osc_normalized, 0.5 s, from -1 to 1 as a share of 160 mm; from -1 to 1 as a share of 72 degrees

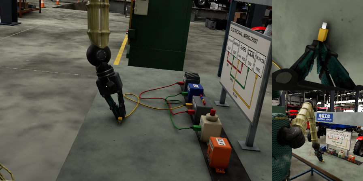R 630 -199 23, 37 -17 -92, -83 38 -40, 8. Camera 283 -1232 477, 34 88 -32, 94 -33 9

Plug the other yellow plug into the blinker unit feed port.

[0.001, -0.001, 0.057, 0.000, 0.000, 0.000, 1.00]
